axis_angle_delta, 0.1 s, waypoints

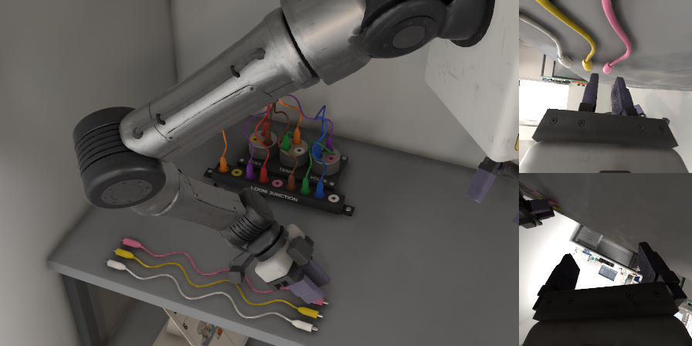R 126 -67 983, -36 61 -71, -31 -79 -52, 94. L 136 253 879, -46 -57 -68, 77 -63 0, 24. Base. Camera -582 568 1827, 71 -22 -66, -29 -96 0

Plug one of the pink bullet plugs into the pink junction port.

right position: 0.0 0.0 0.1; rotation: -0.44 -0.89 0.12 0.4
left position: -0.1 0.1 -1.4; rotation: -0.21 0.12 0.97 0.4
base: 0.0 0.0 0.0
